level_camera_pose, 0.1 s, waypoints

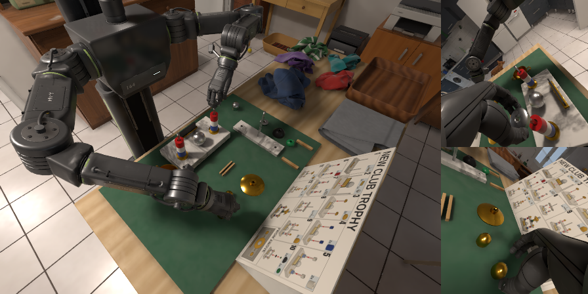R 22 596 223, 0 100 1, 100 0 6, 42, tips 12 12 105, 20 66 105, 5 66 105, -8 34 55, -18 33 50. L -2 464 554, 1 100 0, 45 0 89, 28, tips 12 -17 104, 20 -58 106, 5 -57 105, -8 -36 47, -19 -35 43. Base. Camera 657, 2 79 61, 100 -3 0
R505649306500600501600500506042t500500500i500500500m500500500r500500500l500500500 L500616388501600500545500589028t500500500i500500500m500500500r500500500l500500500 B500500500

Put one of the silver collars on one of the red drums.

R506649306500600500600500506042i500499500l500499499 L498617388500600500545500589013t501489498i499506498m500506497r500501501
